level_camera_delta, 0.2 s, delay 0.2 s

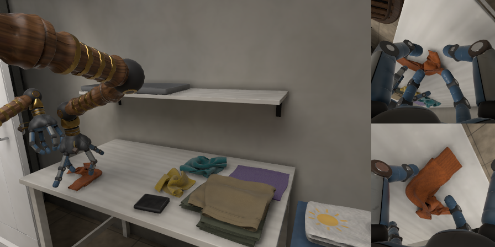R -490 477 1045, 3 100 9, -93 0 36, 81, tips 0 -50 179, 142 0 161, 0 50 179, -146 0 158. L -695 420 1188, 30 93 -23, -73 38 57, 60, tips 0 39 179, 40 0 179, 0 -40 179, -39 0 179. Base. Camera 545, -1 25 97, 100 3 0

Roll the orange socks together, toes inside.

R497515501500500500501t500500500i506500495m500500500r500500500 L500500500500500500501t500500500i500500500m500500500r500500500 B500500500
